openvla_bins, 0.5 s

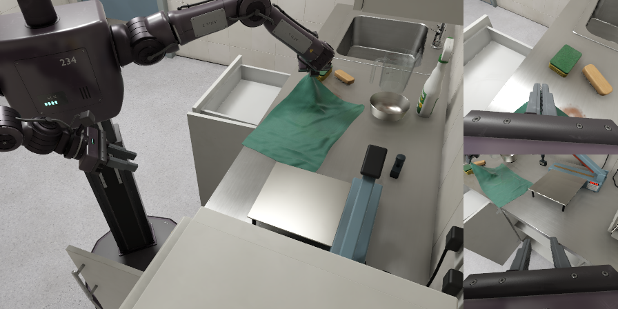R -249 17 926, 79 28 55, 26 66 -70, 32. L 301 -328 1435, 4 -2 100, 100 -3 -4, 2. Camera 1788, -4 -72 -69

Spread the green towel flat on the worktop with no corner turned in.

128 128 128 128 128 128 74 126 135 153 131 128 130 0
